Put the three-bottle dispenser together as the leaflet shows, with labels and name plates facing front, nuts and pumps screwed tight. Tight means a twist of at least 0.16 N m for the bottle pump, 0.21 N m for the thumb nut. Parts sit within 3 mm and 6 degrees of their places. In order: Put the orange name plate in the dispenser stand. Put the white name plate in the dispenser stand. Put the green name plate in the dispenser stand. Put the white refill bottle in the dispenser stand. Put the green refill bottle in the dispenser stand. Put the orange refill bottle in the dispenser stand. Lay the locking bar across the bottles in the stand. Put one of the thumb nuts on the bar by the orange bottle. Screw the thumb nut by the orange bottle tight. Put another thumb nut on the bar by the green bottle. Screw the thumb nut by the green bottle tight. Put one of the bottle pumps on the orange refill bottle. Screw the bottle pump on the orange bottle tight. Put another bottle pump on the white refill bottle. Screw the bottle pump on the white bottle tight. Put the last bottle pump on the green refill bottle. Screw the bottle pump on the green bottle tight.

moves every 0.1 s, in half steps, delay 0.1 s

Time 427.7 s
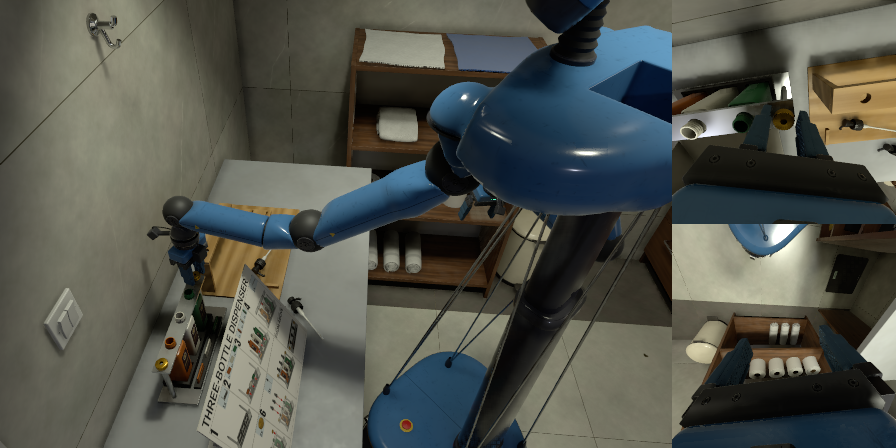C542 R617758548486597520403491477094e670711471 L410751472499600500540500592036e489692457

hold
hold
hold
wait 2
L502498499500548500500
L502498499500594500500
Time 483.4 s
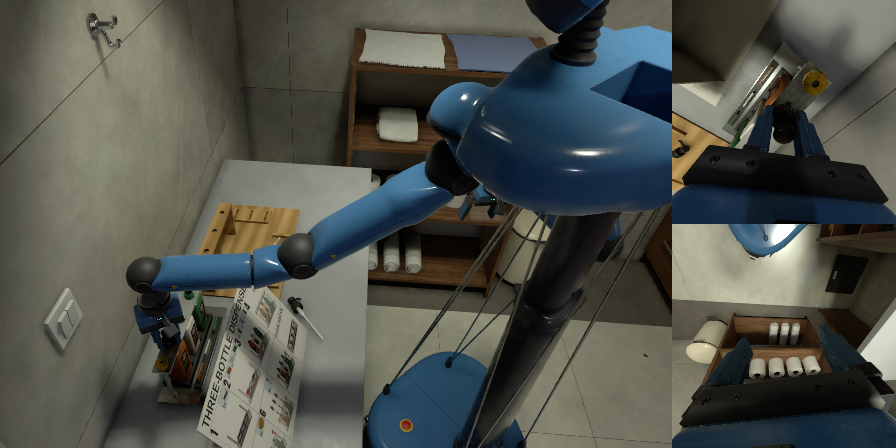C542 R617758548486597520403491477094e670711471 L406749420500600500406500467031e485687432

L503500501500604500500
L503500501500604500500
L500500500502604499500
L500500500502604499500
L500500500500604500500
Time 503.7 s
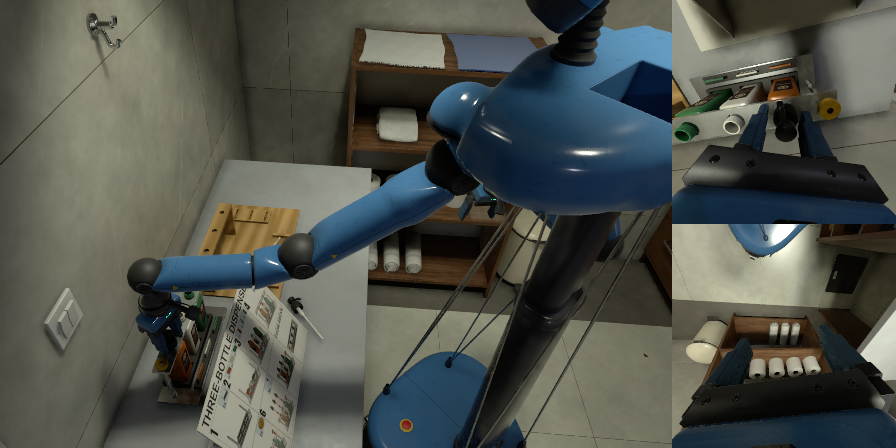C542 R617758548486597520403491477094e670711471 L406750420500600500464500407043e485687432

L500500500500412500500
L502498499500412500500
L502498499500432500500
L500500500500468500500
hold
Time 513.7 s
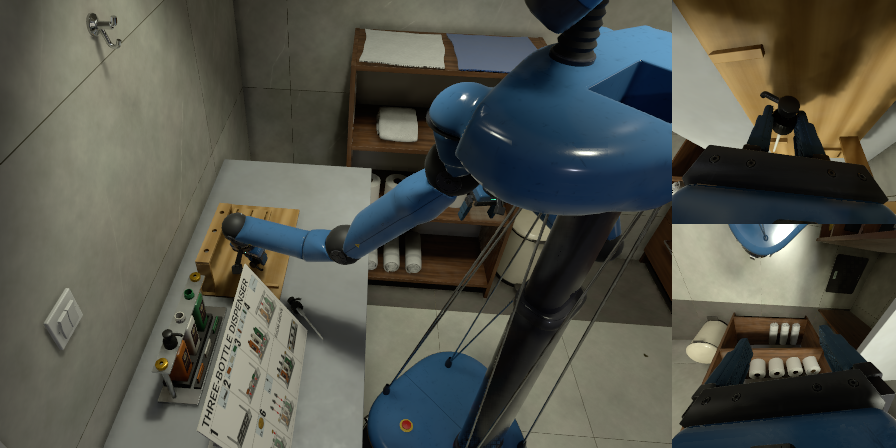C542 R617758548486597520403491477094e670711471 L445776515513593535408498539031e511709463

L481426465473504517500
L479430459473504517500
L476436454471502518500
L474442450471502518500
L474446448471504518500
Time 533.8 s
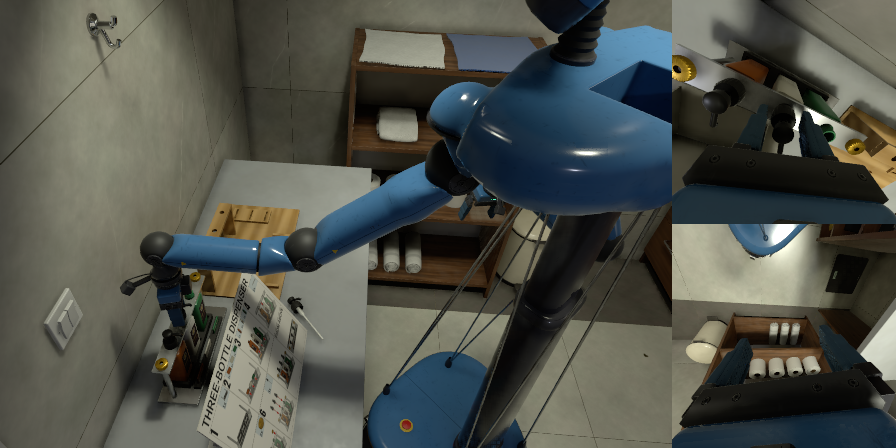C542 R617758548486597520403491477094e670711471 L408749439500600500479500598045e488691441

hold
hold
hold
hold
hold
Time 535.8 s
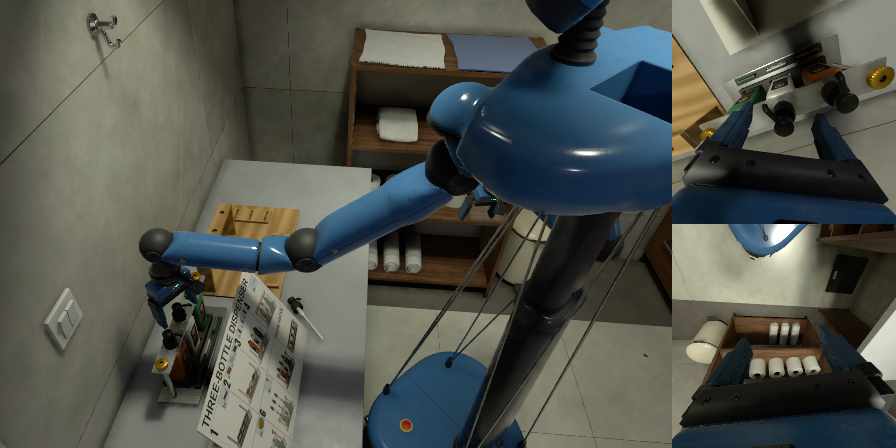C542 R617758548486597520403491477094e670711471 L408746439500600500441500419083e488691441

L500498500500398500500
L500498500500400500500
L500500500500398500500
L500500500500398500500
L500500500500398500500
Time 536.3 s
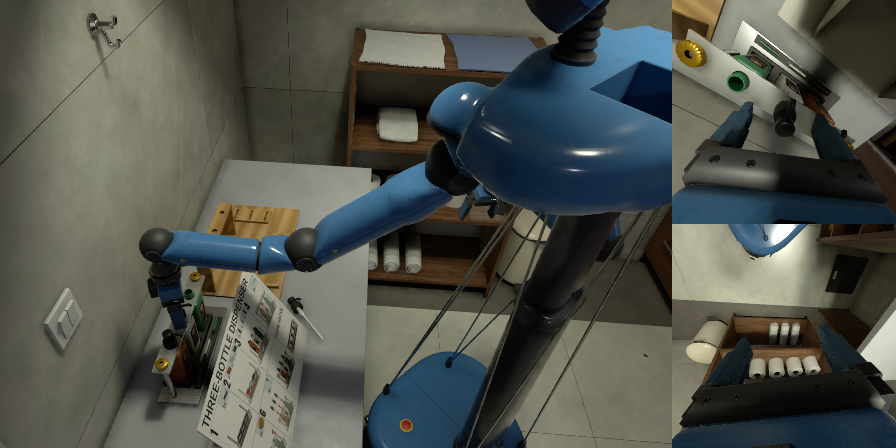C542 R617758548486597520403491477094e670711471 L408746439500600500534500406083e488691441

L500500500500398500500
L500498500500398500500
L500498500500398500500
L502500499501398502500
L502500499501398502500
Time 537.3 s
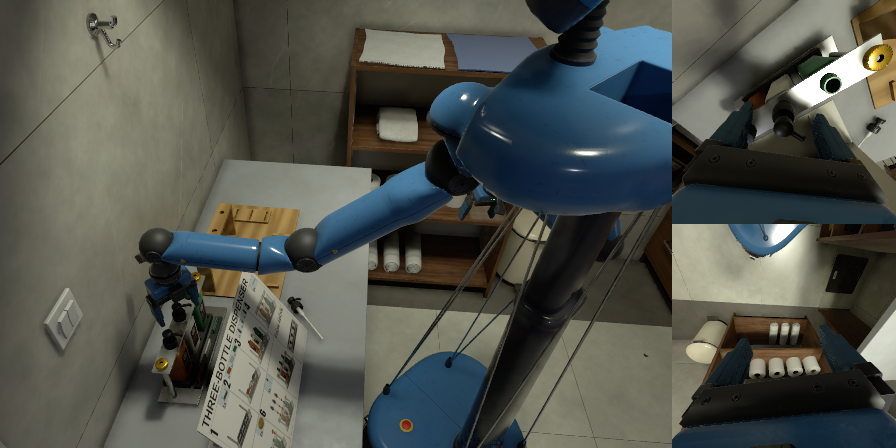C542 R617758548486597520403491477094e670711471 L408746439500600500567500574083e488691441

L500518500500406500460
L500514500500442500460
L500504500500480500460
hold
hold
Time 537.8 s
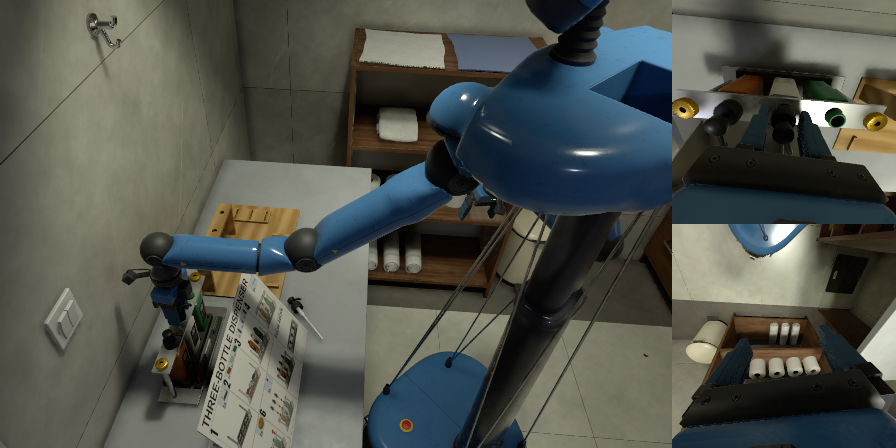C542 R617758548486597520403491477094e670711471 L408749439500600500517500598034e488691441

hold
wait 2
L500498500500544500500
L500498500500588500500
L500498500500600500500
L500498500500602500500
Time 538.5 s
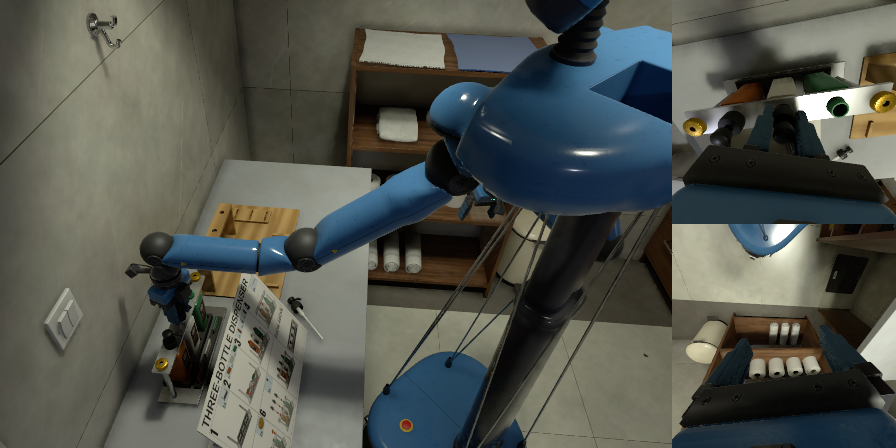C542 R617758548486597520403491477094e670711471 L408749439500600500540500592031e488691441

L500498500500602500500
L500500500500602500500
L500500500501602502500
L500498500501602502500
L500498500500602500500
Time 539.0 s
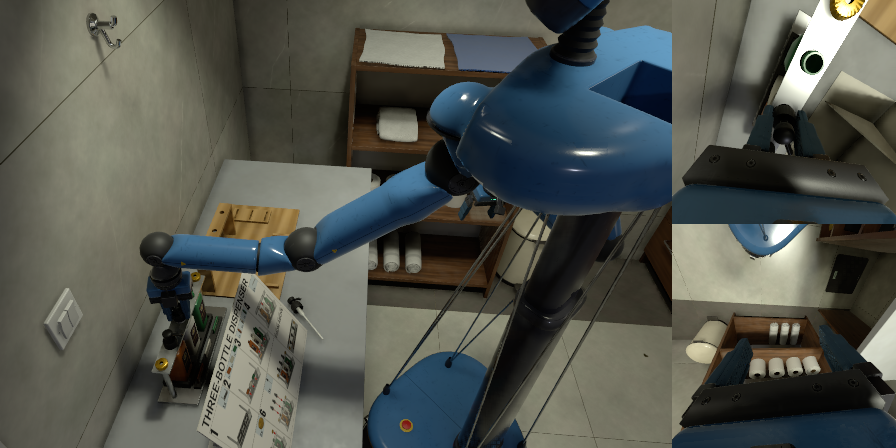C542 R617758548486597520403491477094e670711471 L408749439500600500600500509031e488691441

L500500500500602500500
L500500500500602500500
L500500500501602502500
L500500500501602502500
L500500500500602500500
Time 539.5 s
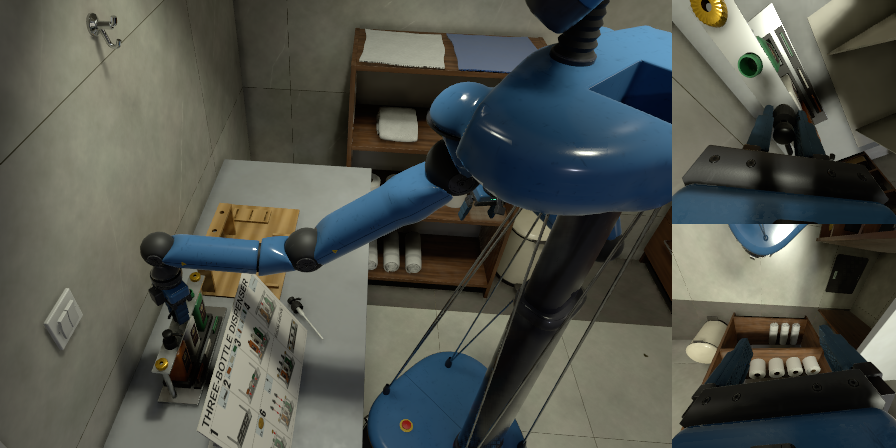C542 R617758548486597520403491477094e670711471 L408749439500600500563500422031e488692441

L498500501500602500500
L498500501502602499500
L500498500502602499500
L501498502500602500500
L501500502500602500500
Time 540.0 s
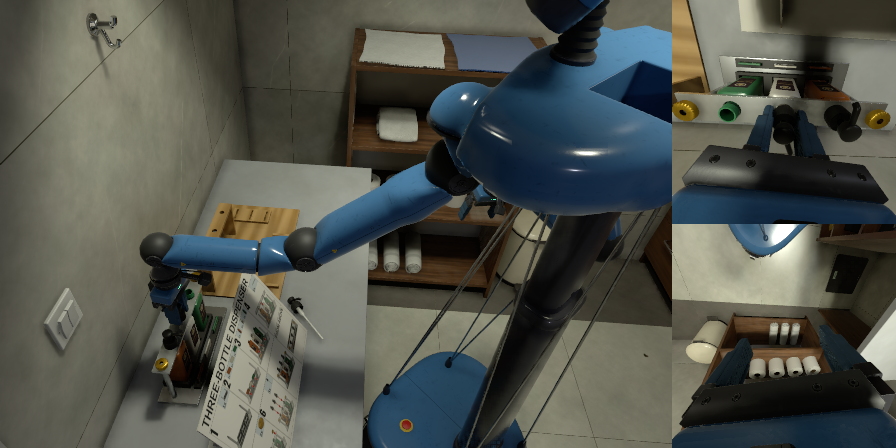C542 R617758548486597520403491477094e670711471 L408750438500600500470500405031e487691441

L501500502502602499500
L500500500502602499500
L500500500502602499500
L503500501502602499500
L503500501500602500500
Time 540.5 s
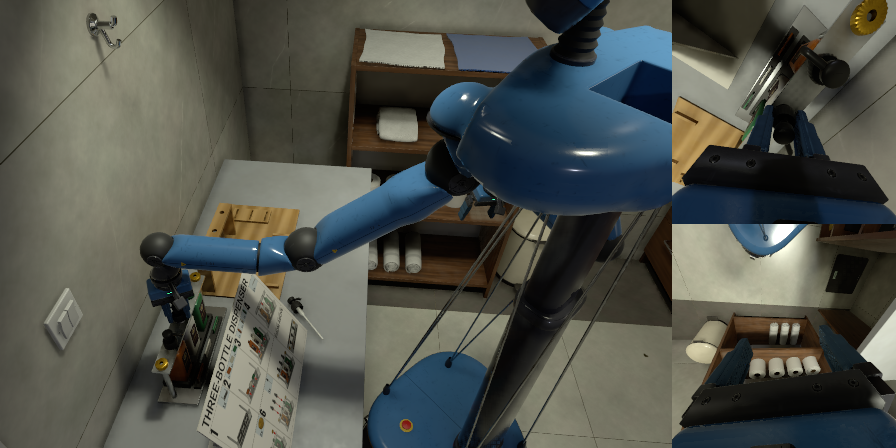C542 R617758548486597520403491477094e670711471 L408750439500600500407500462031e487691441

L501500502500602500500
L500500500502602499500
L502500499502602499500
L502500499500602500500
L501498502500602500500
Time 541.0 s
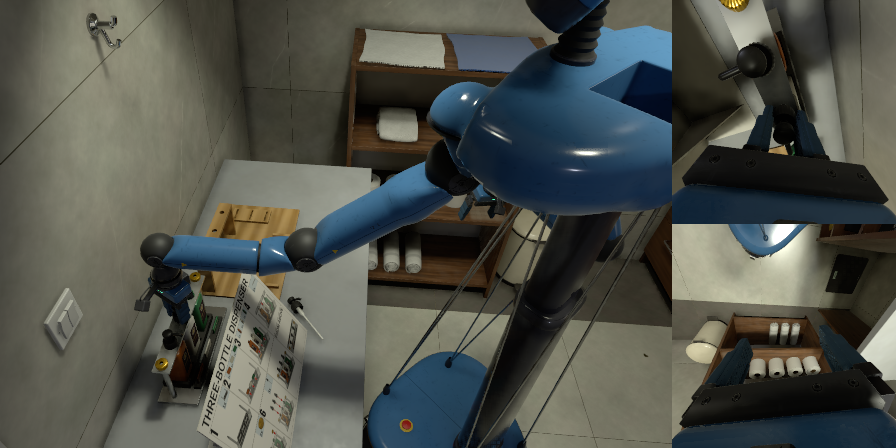C542 R617758548486597520403491477094e670711471 L408750439500600500423500564031e488691441

L500498500500596500540
L500498500500558500540
L500498500500520500540
L500498500500504500540
L500498500500500500540
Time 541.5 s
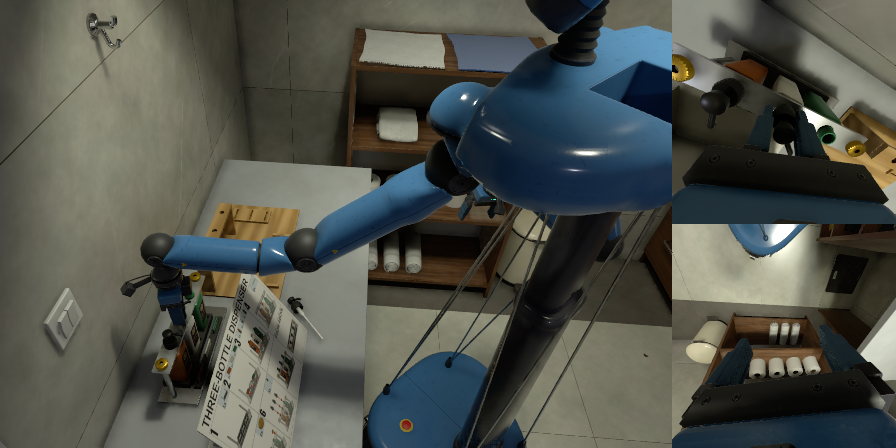C542 R617758548486597520403491477094e670711471 L408750439500600500478500598031e488691441

L502500499500498500538
hold
L500500500
L500498500500494500500
L500488500500456500500
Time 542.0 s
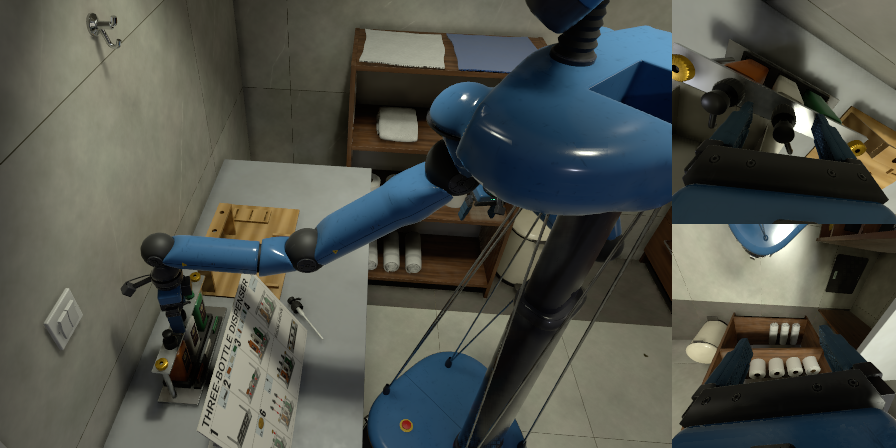C542 R617758548486597520403491477094e670711471 L408750439500600500478500598083e488692441

L500480500500416500500
L500486500500400500500
L500494500500398500500
L500500500500398500500
L500500500500398500500
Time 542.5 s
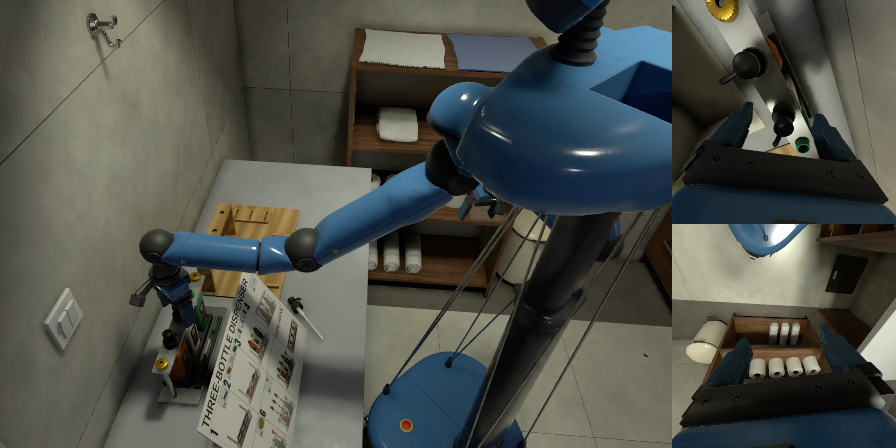C542 R617758548486597520403491477094e670711471 L408747439500600500419500559083e488691441

L500500500500398500500
L500500500500398500500
L502500499500398500500
L502498499500398500500
L500498500500398500500
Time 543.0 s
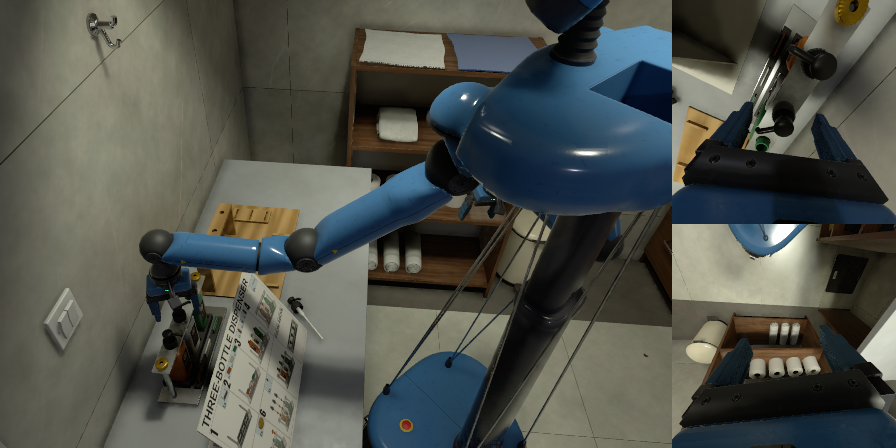C542 R617758548486597520403491477094e670711471 L408747439500600500406500465083e488692441

L500500500500398500500
L501500502500398500500
L500500500500398500500
L500500500500398500500
L500498500500396500500
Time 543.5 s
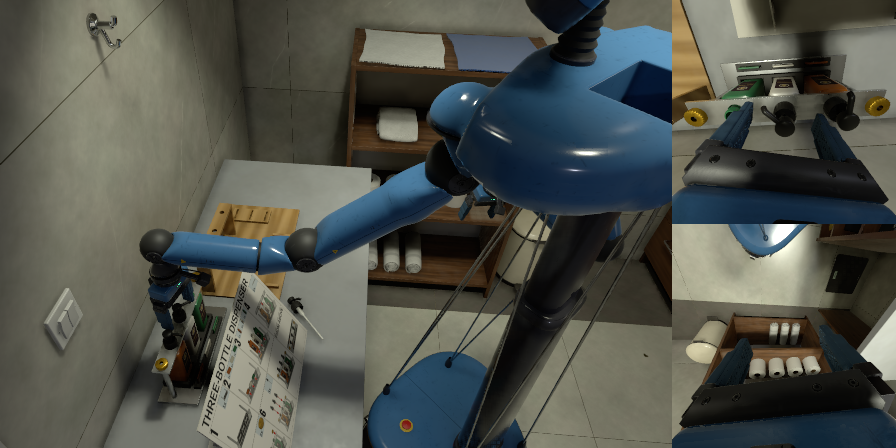C542 R617758548486597520403491477094e670711471 L408747439500600500477500403083e488691441

L500498500500396500500
L500500500500398500460
L500510500500398500500
L500518500501406502460
L502514499501442502500
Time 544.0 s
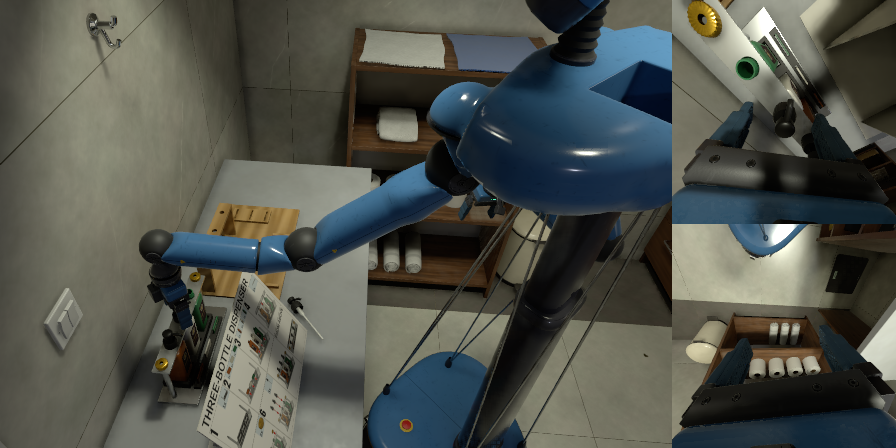C542 R617758548486597520403491477094e670711471 L408748439500600500569499428083e487691441

L502504499500480500500
L500500500500496500460
L500500500500500500466
hold
hold
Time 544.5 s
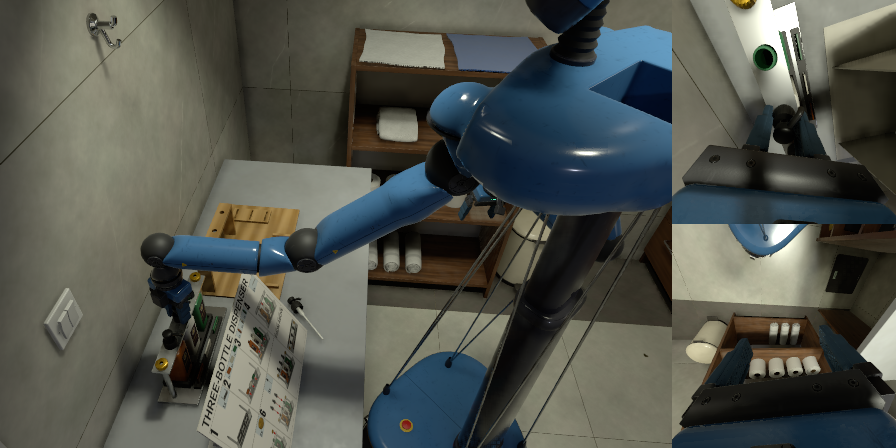C542 R617758548486597520403491477094e670711471 L408750439500600500586500449032e488692441

hold
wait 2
L500498500500544500500
L500498500500588500500
L500500500500602500500
L500500500500602500500
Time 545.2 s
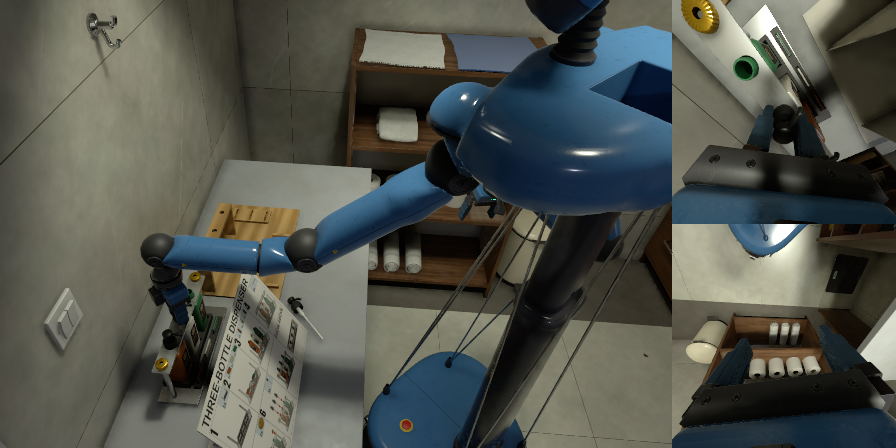C542 R617758548486597520403491477094e670711471 L408750439500600500556500417031e488692441

L500500500500602500500
L500500500500602500500
L500500500500604500500
L500500500500604500500
L500500500500602500500
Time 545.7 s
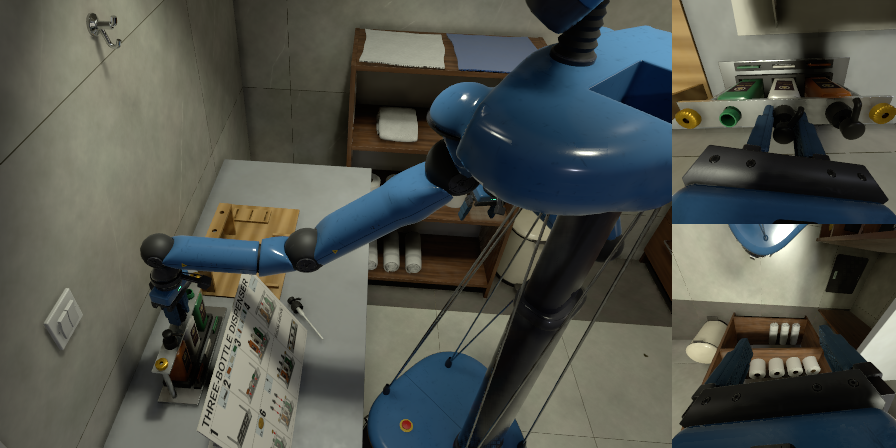C542 R617758548486597520403491477094e670711471 L408750439500600500462500408031e488691441

L500500500500602500500
L501500502500602500500
L501500502500602500500
L500500500500604500500
L500500500500604500500
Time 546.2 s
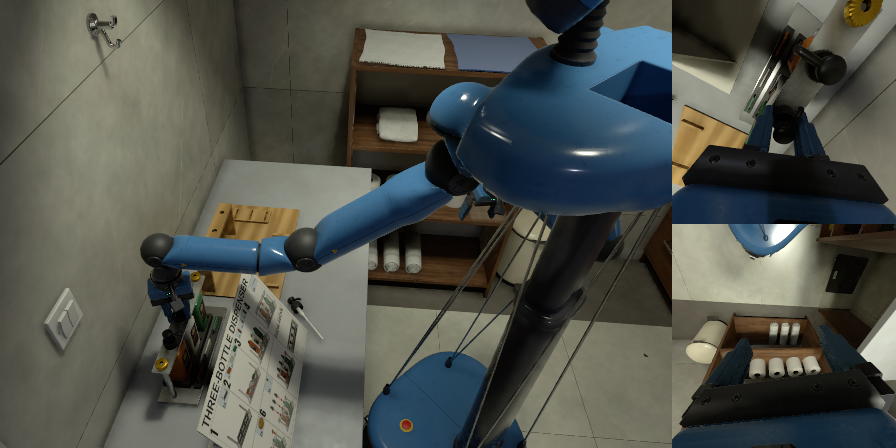C542 R617758548486597520403491477094e670711471 L408750439500600500402500480031e488691441

L500500500500602500500
L500500500500602500500
L500500500500602500500
L500500500500602500500
L500500500502602499500
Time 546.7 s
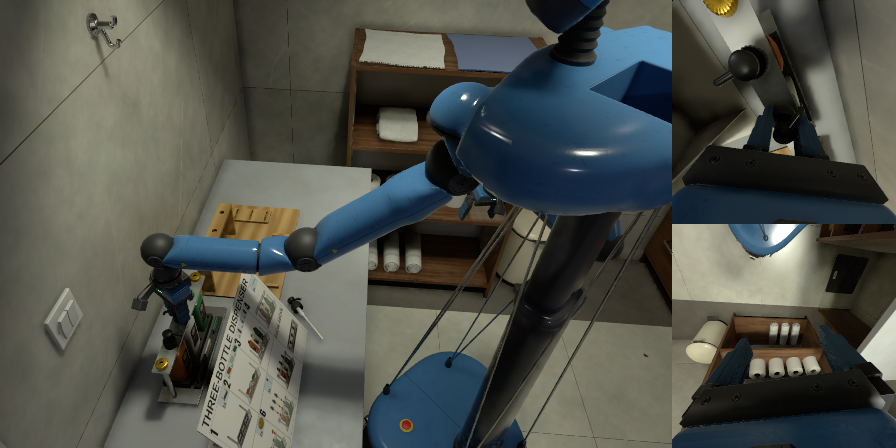C542 R617758548486597520403491477094e670711471 L408750439500600499429501571031e488691441

L500500500502596499540
L500498500501560502540
L501498502501520502540
L501498502500502500540
L502500499500500500537
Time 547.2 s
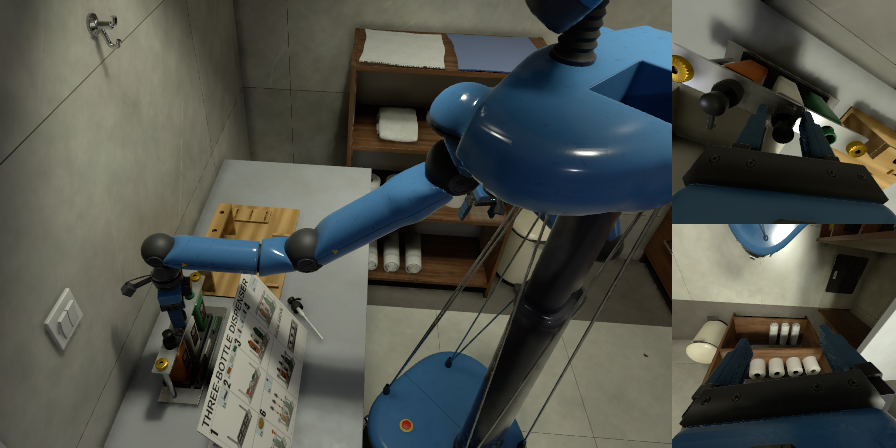C542 R617758548486597520403491477094e670711471 L408750439500600500478500598053e488692441

hold
hold
L500500500
L500498500500492500500
L500488500500456500500
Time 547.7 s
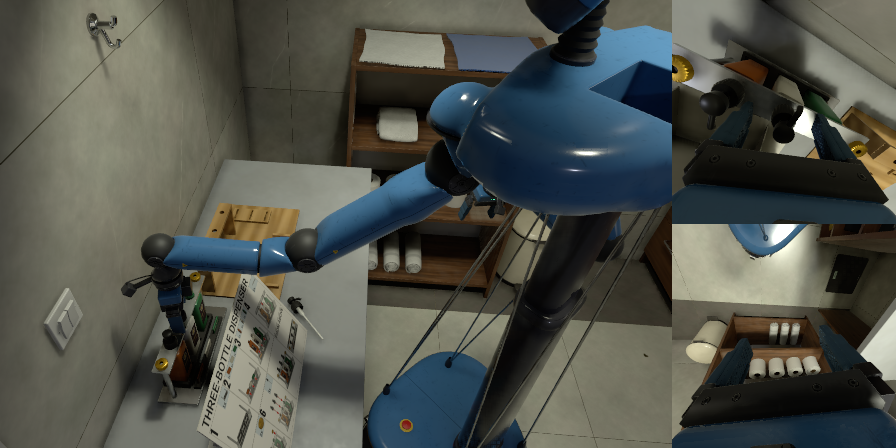C542 R617758548486597520403491477094e670711471 L408750439500600500477500597083e488692441

L500480500500418500500
L500486500500402500500
L500494500500398500500
L500500500500398500500
L500500500500398500500
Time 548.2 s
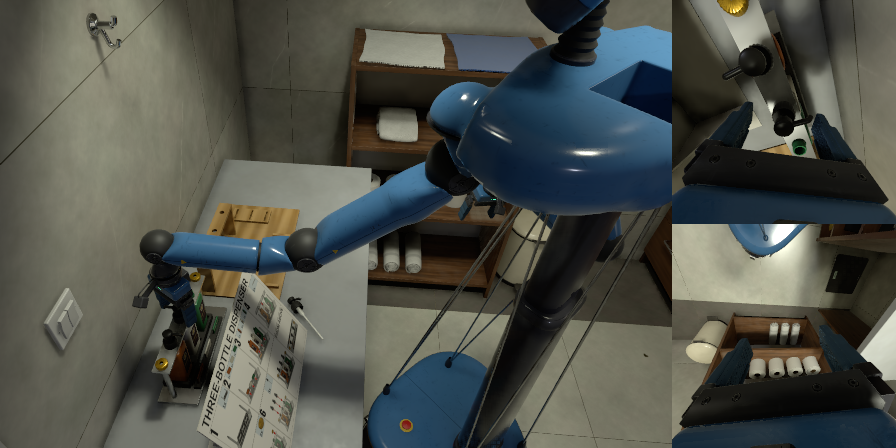C542 R617758548486597520403491477094e670711471 L408747439500600500414500551083e488692441

L500500500500398500500
L500498500500398500500
L500498500500398500500
L500500500500398500500
L500500500500398500500
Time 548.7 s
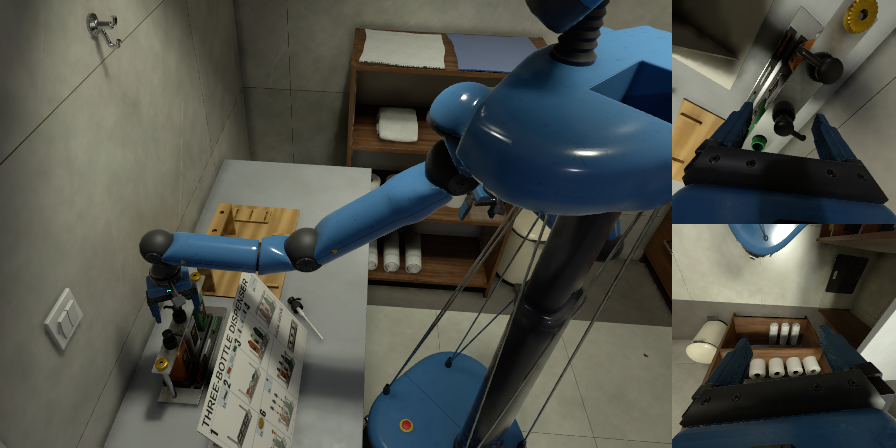C542 R617758548486597520403491477094e670711471 L408747439500600500410500457083e488691441

L500498500500398500500
L500498500500400500500
L500500500500400500500
L502500499500398500500
L502500499500398500500
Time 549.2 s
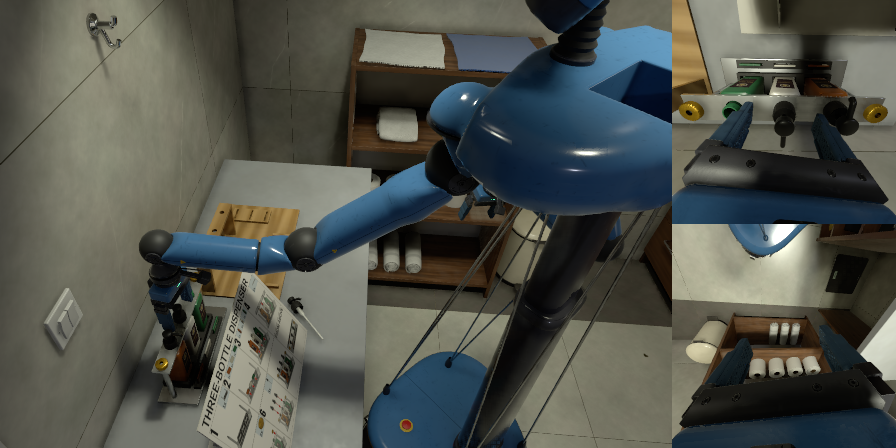C542 R617758548486597520403491477094e670711471 L408748439500600500486500401083e487691441

L500500500500398500500
L500498500500398500500
L501498502500398500500
L501500502500398500500
L500500500501398502500
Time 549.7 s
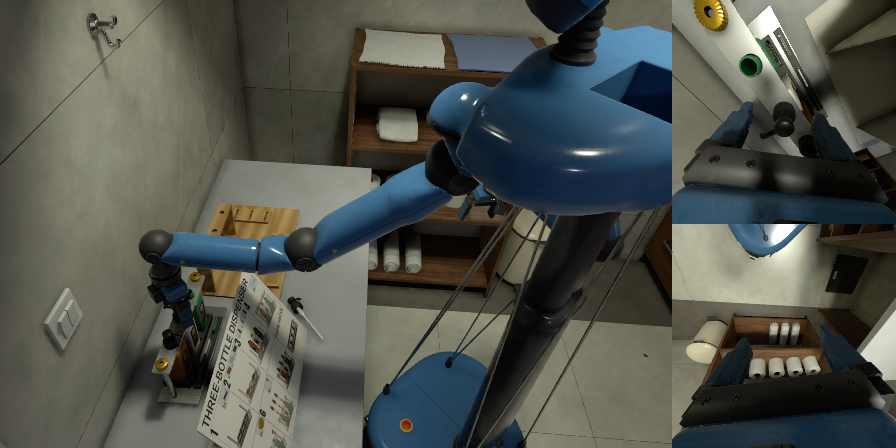C542 R617758548486597520403491477094e670711471 L408747439501600500574500433083e487691441

L500500500501398502500
L500500500500400500500
L500500500500398500500
L500498500500398500500
L502498499500398500500
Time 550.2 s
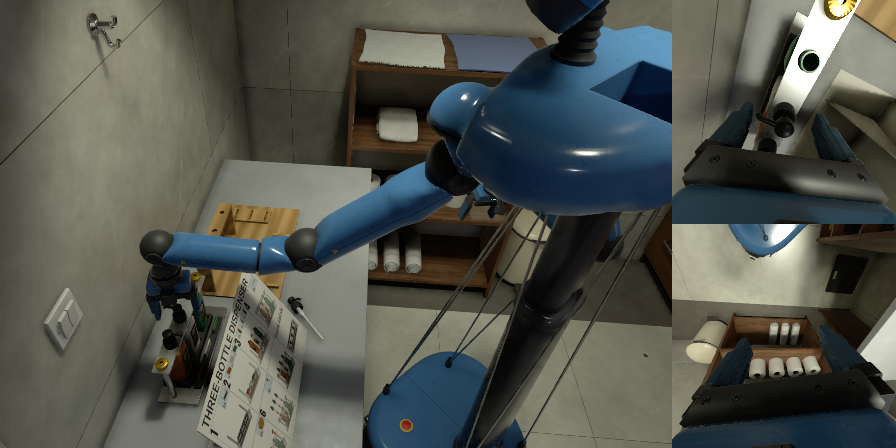C542 R617758548486597520403491477094e670711471 L408748439500600500597500525083e488691441

L500500500500398500500
L500502500500398500460
L500510500500400500500
L500518500500406500460
L500514500500442500500
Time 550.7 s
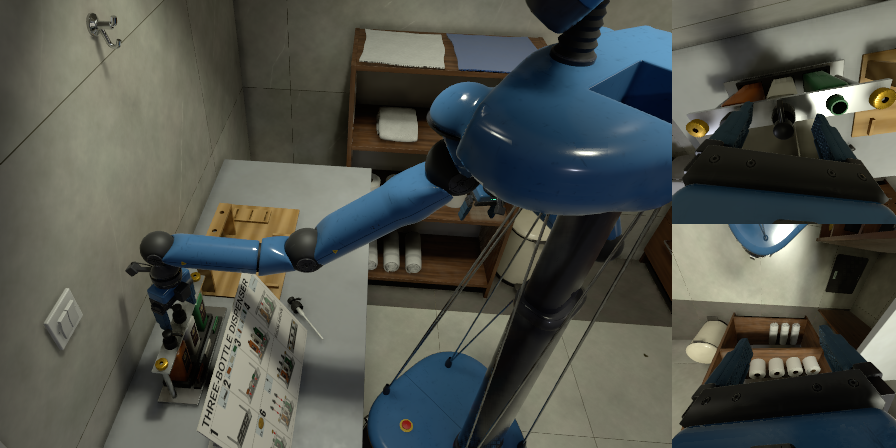C542 R617758548486597520403491477094e670711471 L408749439500600500534500594078e488691441

L500504500500480500460
L502498499500498500463
hold
hold
L500500500
hold
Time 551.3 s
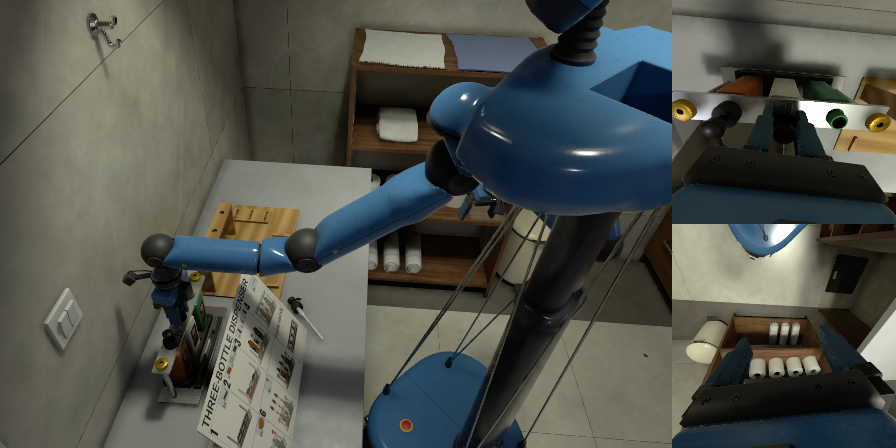C542 R617758548486597520403491477094e670711471 L408750439500600500518500598031e488692441

hold
L500500500500542500500
L500500500500586500500
L500500500500602500500
L500500500500602500500
